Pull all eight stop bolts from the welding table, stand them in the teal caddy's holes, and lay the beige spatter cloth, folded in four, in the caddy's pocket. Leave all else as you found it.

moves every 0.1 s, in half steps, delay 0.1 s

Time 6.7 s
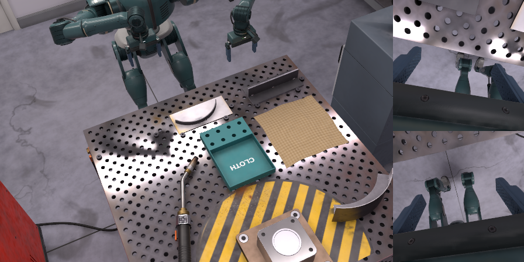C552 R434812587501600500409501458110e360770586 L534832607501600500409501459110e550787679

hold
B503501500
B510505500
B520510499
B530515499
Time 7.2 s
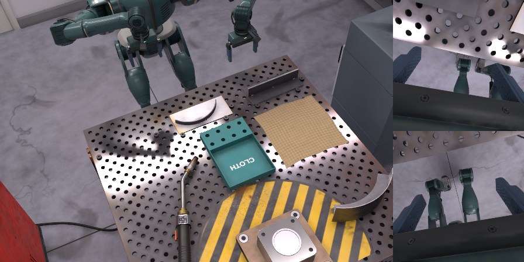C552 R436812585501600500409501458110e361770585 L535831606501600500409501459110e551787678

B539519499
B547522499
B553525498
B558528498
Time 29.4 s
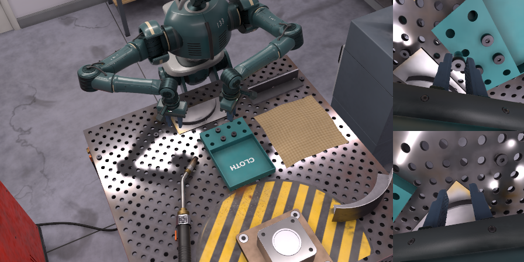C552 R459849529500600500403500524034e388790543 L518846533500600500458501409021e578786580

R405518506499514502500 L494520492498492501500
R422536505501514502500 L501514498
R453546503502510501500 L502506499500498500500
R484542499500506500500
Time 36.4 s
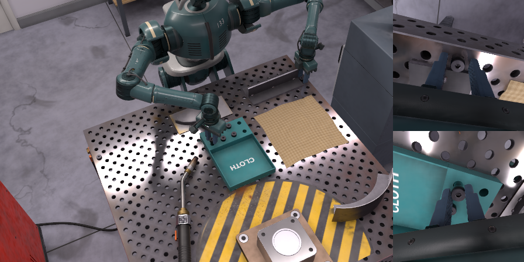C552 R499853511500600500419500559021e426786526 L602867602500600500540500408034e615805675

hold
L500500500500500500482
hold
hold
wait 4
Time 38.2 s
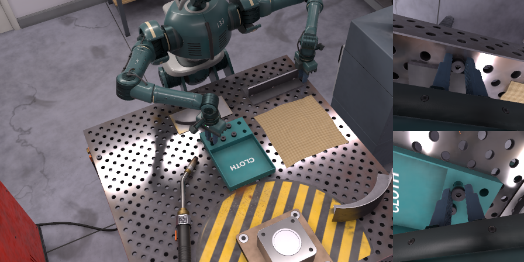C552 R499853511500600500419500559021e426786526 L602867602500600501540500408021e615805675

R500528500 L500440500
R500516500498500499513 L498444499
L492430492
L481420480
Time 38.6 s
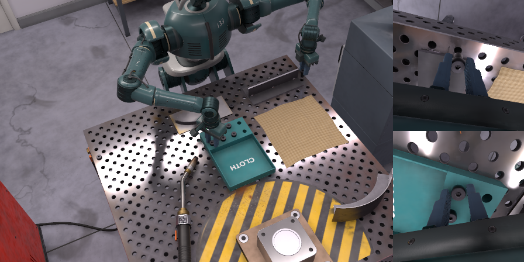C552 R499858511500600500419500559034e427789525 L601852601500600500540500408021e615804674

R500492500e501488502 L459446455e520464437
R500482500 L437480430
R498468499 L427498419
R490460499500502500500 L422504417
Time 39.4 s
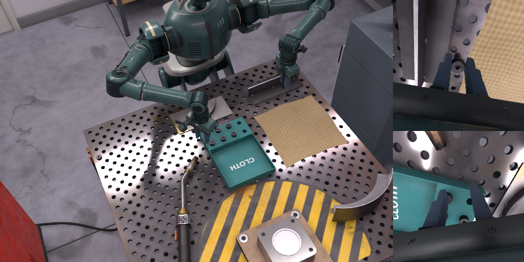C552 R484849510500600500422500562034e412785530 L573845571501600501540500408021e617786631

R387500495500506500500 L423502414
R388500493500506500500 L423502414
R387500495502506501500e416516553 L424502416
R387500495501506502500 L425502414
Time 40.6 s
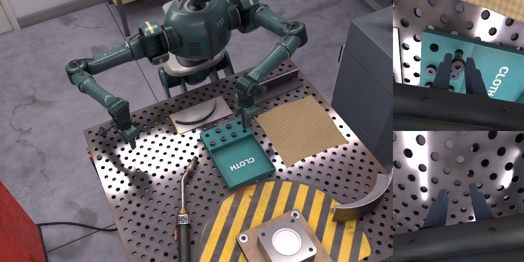C552 R412849507500600500431501573034e368804567 L533849526500600501540500408021e582786582

R388500493500508500500 L501506498
R388502493500508500500e488526536
R398516494501506502500e489522530
R416534495499506502500e493518523
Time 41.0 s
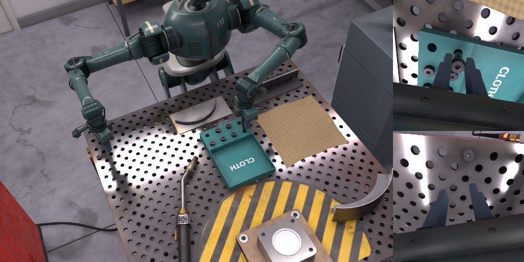C552 R391850506501600500435501576034e365808574 L533850526500600500540500408021e582787581

R451544497499506502500
R482544499
R498532499
R502518501
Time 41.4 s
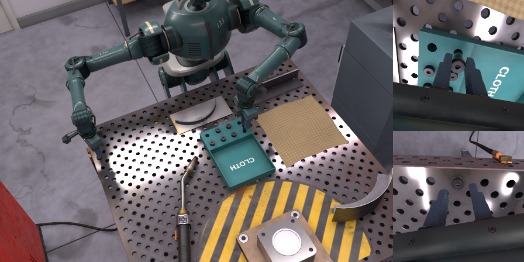C552 R382859505500600500437500578034e364810577 L533850526500600500540500408021e582787582

hold
hold
hold
R500518500 L500506500
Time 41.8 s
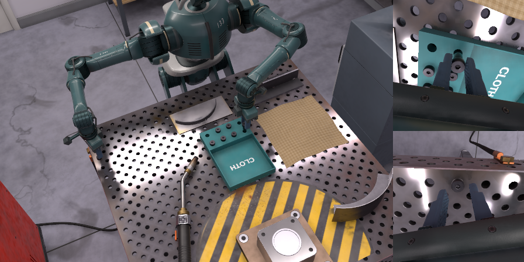C552 R383860505500600500437500578034e364810578 L533850526500600500540500408021e582787582

R500534500 L498510499
R500536500 L498512499
R501526498500500500482 L500512500
R500514500 L500512500
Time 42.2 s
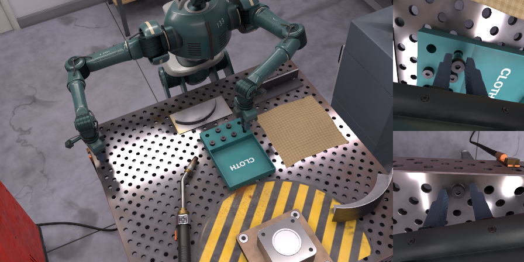C552 R383866505500600500437500578034e364810578 L533852526500600500540500408021e582788581

L500510500
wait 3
R500500500500500500493
R500500500500500500504
hold
hold
R500472500 L500514500
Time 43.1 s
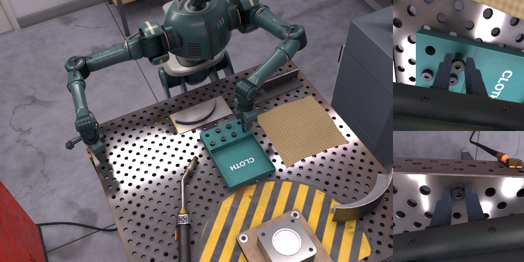C552 R383867505500600500437500578021e364810578 L533854526500600500540500408021e582789581

R501446498 L500528500
R500440500500502500500 L500528500
R504448501 L500516500500500500513
R524444503500504500500e503498490
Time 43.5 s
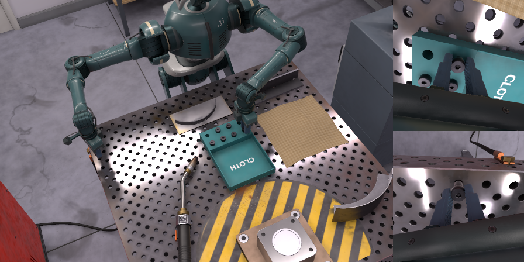C552 R383857505500600500438500578021e364810577 L533858526500600501540500408021e582791580

R552438506500504500500e507500481
R580456512500504500500 L500490500
R598482515500504500500 L500480500
R605498517502504501500 L499468502
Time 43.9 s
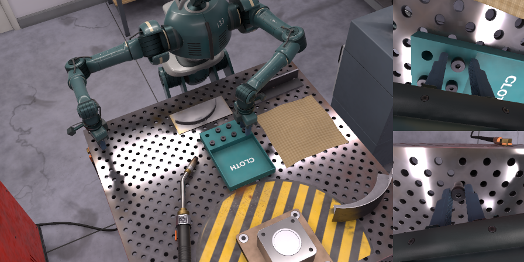C552 R392847506500600499440501580021e365809574 L533858526500600501540500408034e582791580

R608498516501504498500 L497460512
R608498516501504498500 L486466548e519470520
R607498518501504498500 L475480587e531468530
R607498518500504500500 L472492606e533474530
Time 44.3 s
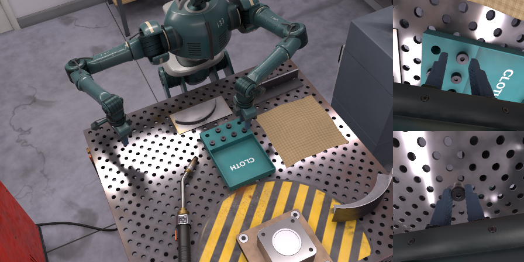C552 R415847510500600500442500582021e368804567 L531851530500600500540500408034e583786583

R610498517500506500500 L470500612e528480527
R608498516 L468502612e521482522
R606498515501504498500 L471502608e515484519
R606498515499504498500 L477502587e509486513
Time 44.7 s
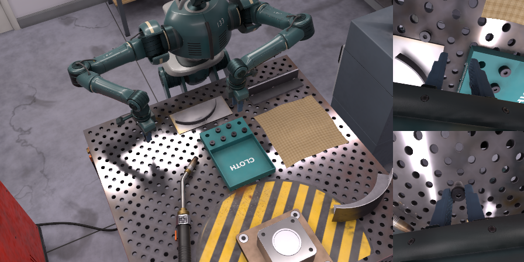C552 R438846513499600500445499583021e376796554 L525850552501600499540499408034e589781588

R608498516499504498500 L483504560
R608498516501504498500e575462442 L492506529502498501500
R606498515500504500500e582462444 L495508509
R606498515500504500500e589468448 L499506502502500501500
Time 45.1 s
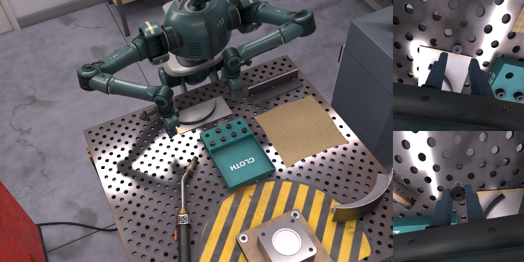C552 R460846517500600500447500585021e390788541 L521851566501600499540499409034e590779590

R608498516499504498500e594476454
R608498516499504498500e594476462
R600498514498504499500 L500500500
R572510510500504500500
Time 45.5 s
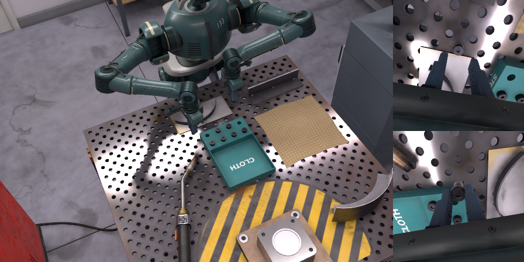C552 R483846520500600500450500587021e410782532 L521851566500600500540500409034e590780590

R540520505
R516520501
R504512501
R500506500
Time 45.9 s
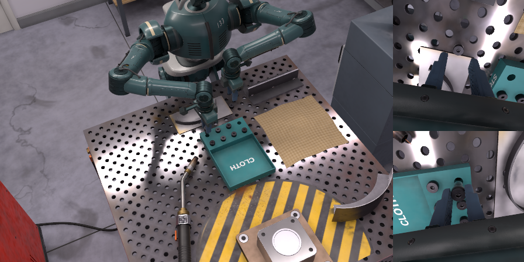C552 R494849522500600500452500588021e420782528 L521851566500600500540500409034e590780590

hold
hold
hold
R500504500 L499512498
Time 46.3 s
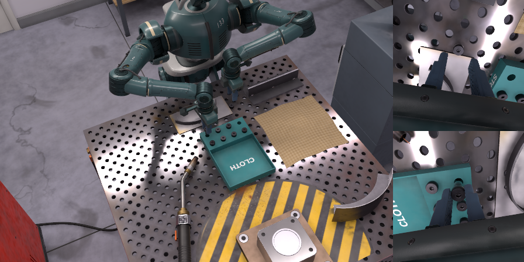C552 R494850522500600500452500588021e420783528 L521851566500600500540500409034e590780590

R499508502 L499526498
R501512502 L500546500
R502512501 L500558500
R500510500 L500552500
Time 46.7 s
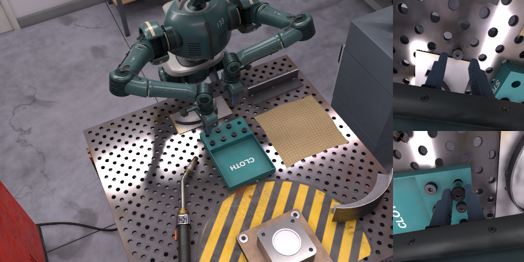C552 R494851522500600500452500587021e421783528 L521858566500600500540500409034e590783588

R498510499 L500536500
L500526500
L500522500
L500514500
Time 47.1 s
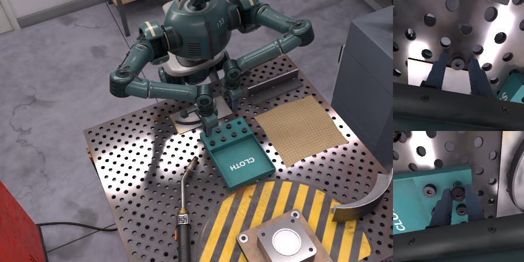C552 R494853522500600500452500588021e421784527 L521866565500600500540500409034e589788586

hold
L500500500
L500500500500500500482
hold
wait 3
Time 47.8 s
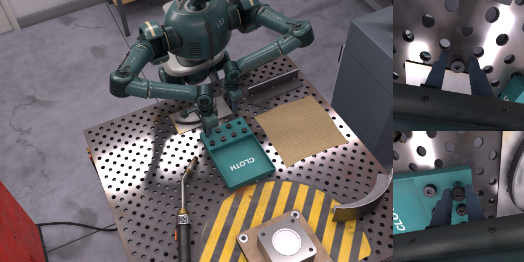C552 R494853522500600500452500588021e421784527 L521867565500600500540500409033e589789586

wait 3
L500500500500500500493
hold
hold
L500500500500500500504
hold
hold
R500514500
R500528500
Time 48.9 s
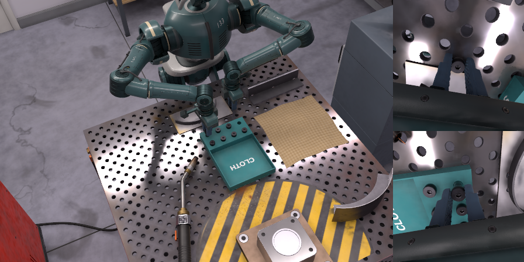C552 R494853522500600500452500588021e421784527 L521867566500600500540500409021e589789586

R500526500
R500516500501500498513
hold
R500502500
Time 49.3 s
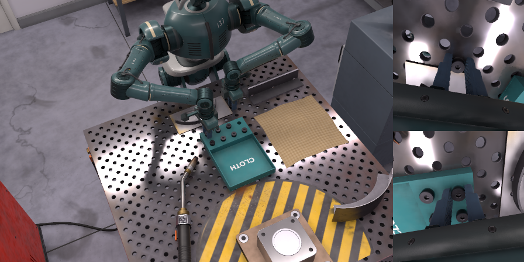C552 R494858522500600500452500588029e421787527 L521867565500600500540500409021e589789586

hold
R500498500 L500496500
R500490500 L500472500
R500480500 L500448500
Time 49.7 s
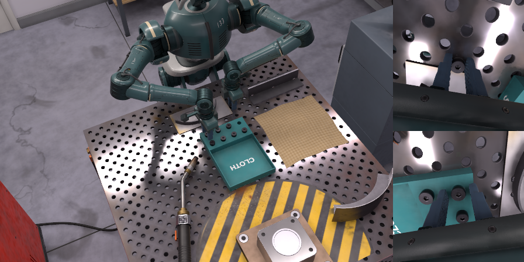C552 R494858522500600500452500588034e421787527 L521867566500600500540500409021e589789586

R500468500499502502500 L500442500
R499458498499502502510 L501444498
R487446486500504500500 L501430488
R469440470500506500500e468476516 L506420473e500462515
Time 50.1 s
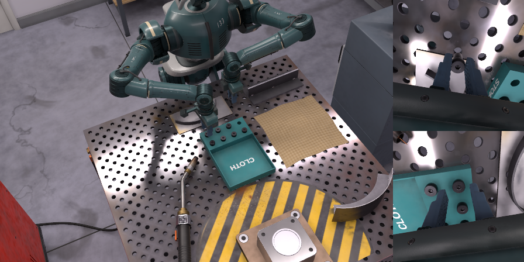C552 R494850521500600500453500588040e420784528 L521854565500600500540500409021e590783588

R448458448500506500500e456488517 L513446439e495478505
R432486431500506500500e448506516 L520482406e487504488
R424500422500506500500e448516514 L525504389500500500500e483518479
R428502425500506500500e457516513 L524508394
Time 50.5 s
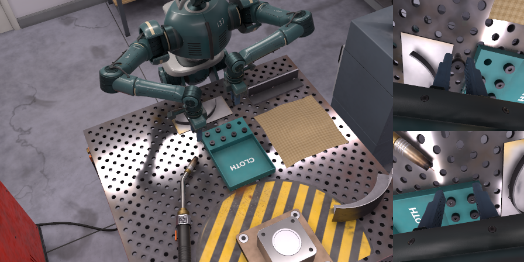C552 R482843510500600500457500590044e412782531 L524845551500600501540501409021e589779589

R443506444e473510509 L520516422
R464512465499504502500e484512504 L511526455
R485508485e496506501 L504522480
L502514494
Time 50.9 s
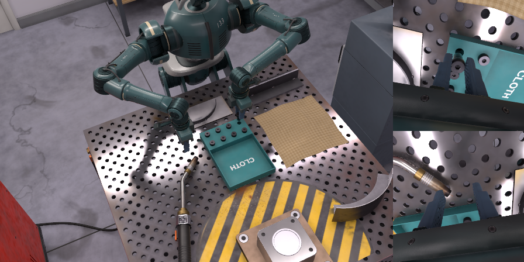C552 R472845499500600500460500592044e405785533 L528849537500600501541501409021e585783584

hold
hold
L500500500
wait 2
L500506500
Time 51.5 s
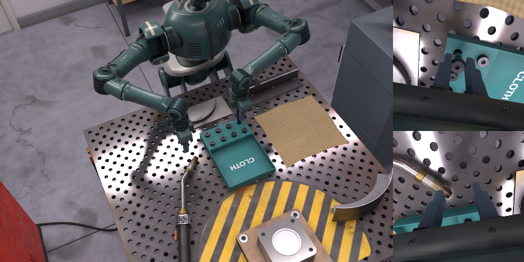C552 R471845499500600500460500592044e405785533 L528850536500600500540500409021e584784584

L499510502
L499512502
L500512500
L500512500
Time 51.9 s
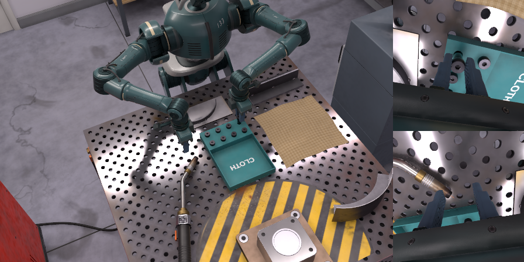C552 R471845499500600500460500592044e405785533 L528852537500600500540500409021e584785584

L500510500
hold
hold
hold
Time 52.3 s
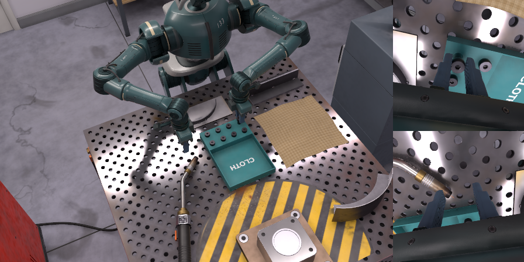C552 R471845499500600500460500592044e405785533 L528854537500600500541500409021e585786583

L500514500
L500526500
L500526500
L500516500500500500513
hold
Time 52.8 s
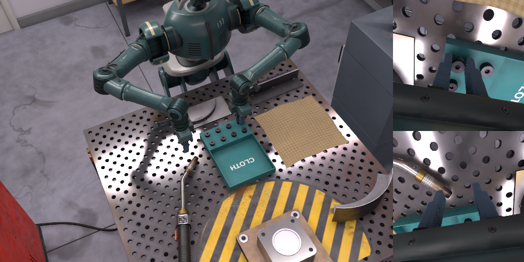C552 R471845499500600500460500592044e405785533 L528858537500600501540500409021e584788583

L500502500
hold
R502500499501500498507 L500498500
R518500503 L500492500
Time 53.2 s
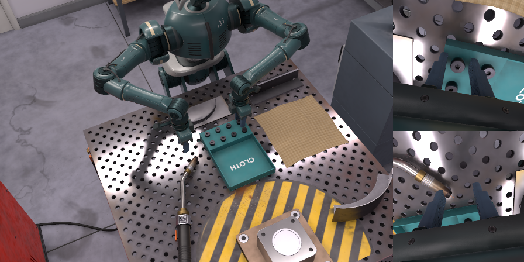C552 R471845499500600500460500592044e405785533 L528859537500600500540500409034e584789583

R537502508501500496500 L500482500
R568504517504500495500 L502470501
R592506522505500491500 L508462502499500502510
R603506525505500489500 L541466503
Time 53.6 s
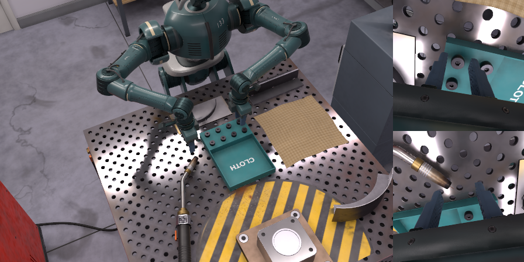C552 R482845502503600502460500592051e413785529 L528854537500600500540500409034e585786584

R606506524503500488500e572496481 L577476505
R606506524503502488500 L598490507500500500500
R607504526503502488500 L606496507
R607506526505500489500 L608500508
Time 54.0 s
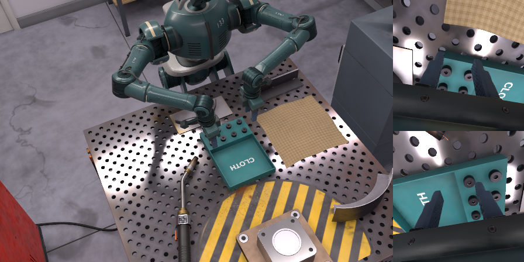C552 R504846507511599505461500592051e429785526 L544850538500600500540500409044e597786594

R607506524505500489500 L608500508e547504553
R603506525503500488500 L606500507500502500500e542504551
R605504526503500488500 L607500505e538506550
R605504526503500488500 L606500507e534510549
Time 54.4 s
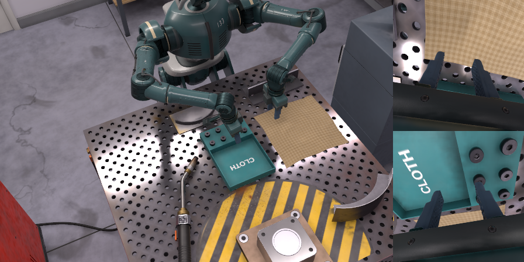C552 R524847511518598508461500592051e442787525 L564850539500600500540500408044e604787602

R606504524503500488500 L608500508e529508546
R604506523503500488500 L608500508
R604508523503502488500 L609500506499500498500
R593522522503502490500 L606500507
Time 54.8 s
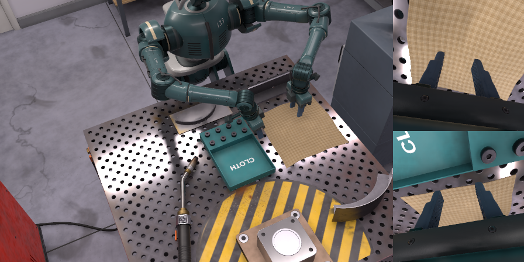C552 R546848517525596511461500592051e460791527 L587850541499600500540501408044e611789612

R578536518503500490500 L604502507
R545544511 L596516506
R514542502 L582532504500502500500
R501530498 L547542503
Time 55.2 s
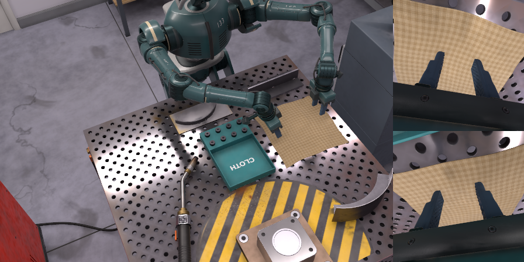C552 R562855521530594513461500592051e473797532 L609851543500600500540500408044e614792617

R500516500 L516542501
L502530501
R498502499 L500516500
L498506499
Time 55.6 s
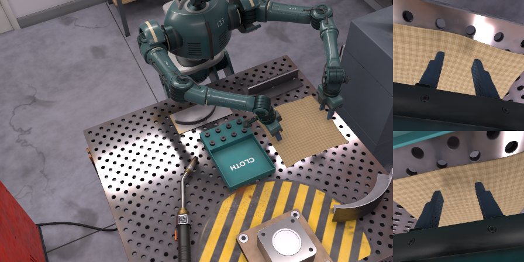C552 R562859520531594513461500592051e473799532 L615859543500600500539500408044e614795617

hold
hold
hold
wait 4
R500508500 L498510499
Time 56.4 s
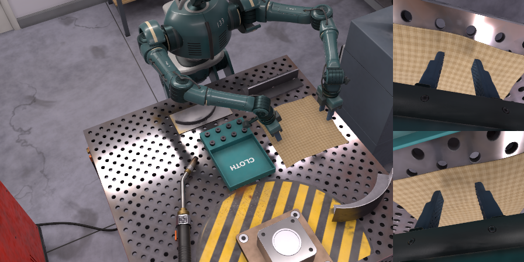C552 R562859520531594513461500592051e473799532 L615860543500600500539500408044e614796617

R500516500 L498520499
R502522501501500498500 L498528499
R502520499 L498526499e499502498
R500518500 L498522499
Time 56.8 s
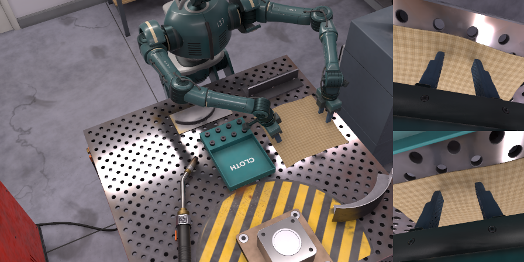C552 R562863520532594513461500592051e473801531 L615864543500600500539500408044e614797617

R500516500 L500516500
R500512500 L500512500
R500506500500500500460 L500508500500500500460
R500504500500500500460 L500504500500500500490
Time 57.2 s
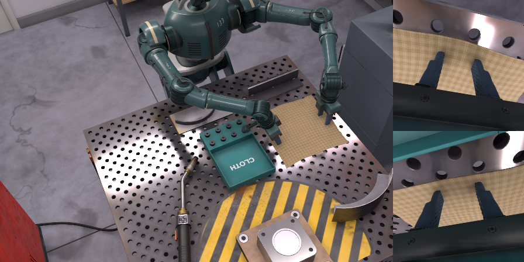C552 R562866520532594513461500592050e473803532 L615867543500600500539500408043e614798616

R500506500500500500490 L500506500500500500490
R501504498500500500490 L502506501500500500490
R501506498500500500490 L502506501500500500490
R501506498500500500490 L502506501500500500490
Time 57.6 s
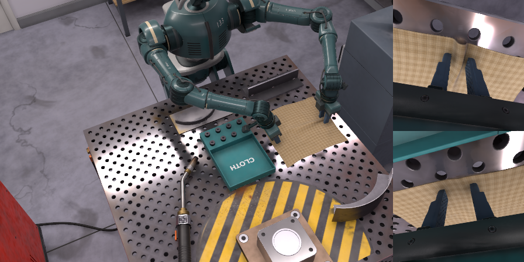C552 R562866520532594513461500592032e473803532 L615867543500600500539500408020e614798616

R500504500499500502490 L500506500500500500490
R500504500499500502490 L500506500502500501493
R500504500500500500491 L501506502502500501495
R500504500500500500492 L501506502
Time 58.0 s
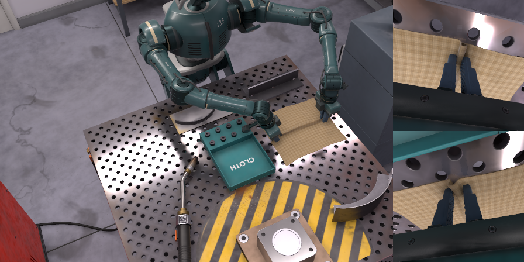C552 R562866520532594513461501592012e473803532 L615867543500600500539500408007e614798616

R500504500500500500495 L501504502
R500496500499500502495 L501498502
R498486499 L501488502
R500474500 L500474500
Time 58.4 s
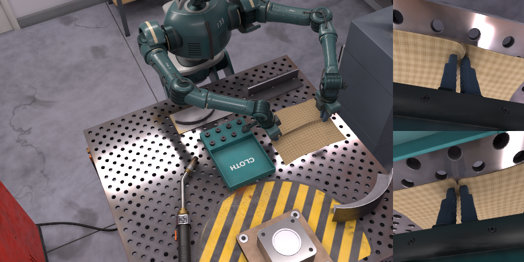C552 R562865520531594513461501592008e473803532 L615867543500600500539500408007e614798616

R500466500 L500466500
R500478500 L500476500
hold
R501500498
